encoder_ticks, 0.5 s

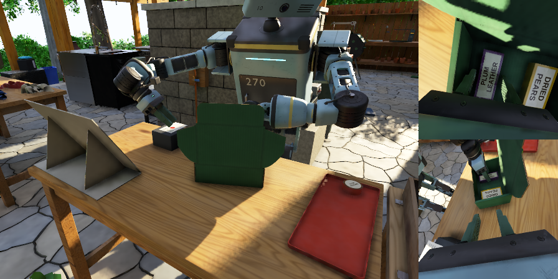R joints 100 46 -72 73 123 -88 -82, 549 -223 191, -22 67 -70, 95 31 0, 37. L joints 94 20 -91 103 54 -89 101, 477 55 33, 26 8 -96, 29 -96 0, 53. Torso joints 424. Base. Camera 1245 310 511, -80 -43 -42, -47 88 -1
3186,2568,1231,2884,3444,1052,1119,37,3115,2280,1016,3219,2658,1030,3196,53,424,0,0,2048

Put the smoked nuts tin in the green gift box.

3188,2568,1231,2886,3444,1052,1122,37,3212,2365,1094,3345,2799,948,3127,80,423,0,0,2048
